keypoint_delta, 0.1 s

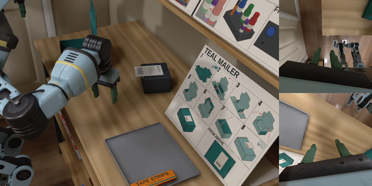R -120 730 982, 6 99 10, -89 1 46, 64. L -568 684 1605, 1 100 0, 21 0 -98, 30. Base. Camera 1667, 0 59 81, 100 0 0

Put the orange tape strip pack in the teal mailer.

R533502459493501486500499499 L500500500 B500500500
